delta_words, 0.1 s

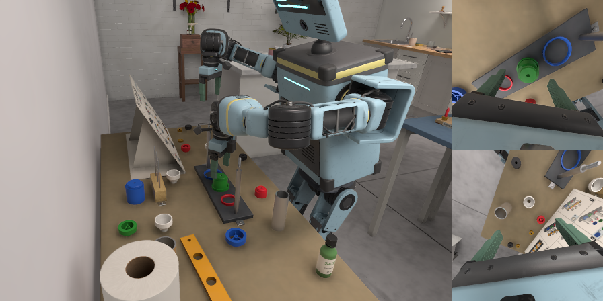R -50 361 1235, 0 100 0, -45 0 -89, 110. L 2 530 921, -2 100 2, 41 0 91, 88. Base. Camera 1513, 2 45 89, 100 -4 0

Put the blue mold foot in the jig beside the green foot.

R right 0 L left 17 up 27 near 4 tipaway 1 tipleft 2 B500500500
